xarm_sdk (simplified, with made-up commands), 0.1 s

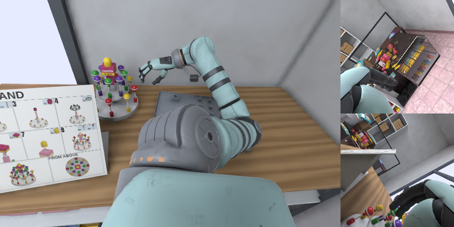R 136 -593 224, 45 -9 -89, 87 29 41, 32, tips 13 17 104, 20 61 105, 5 61 106. L 414 293 456, 1 0 -100, -100 0 -1, 81, tips 13 10 103, 18 -89 104, 3 -90 105. Base. Head -85 44. Camera 42 -82 563, 1 -72 -69, -99 -9 9
right.set_servo_cartesian([136.2, -592.6, 223.5, 155.4, 11.9, 103.0])
right.set_gripper_position(334)
right.move_thumb(12.6, 17.0, 104.5)
right.move_index(20.2, 61.1, 105.4)
right.move_middle(4.9, 61.5, 105.6)
left.set_servo_cartesian([414.1, 292.7, 456.3, -179.6, 0.0, -90.0])
left.set_gripper_position(850)
left.move_thumb(12.7, 10.3, 103.3)
left.move_index(17.8, -89.0, 104.3)
left.move_middle(3.5, -89.5, 105.2)
base.move(0.0, 0.0, 0.0)
head.move(-84.8, 43.6)

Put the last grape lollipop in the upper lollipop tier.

right.set_servo_cartesian([136.1, -592.8, 222.0, 155.4, 11.7, 103.2])
right.set_gripper_position(333)
right.move_thumb(12.6, 17.1, 104.5)
right.move_index(20.2, 61.2, 105.3)
left.set_servo_cartesian([414.5, 292.3, 456.3, -179.7, 0.0, -90.0])
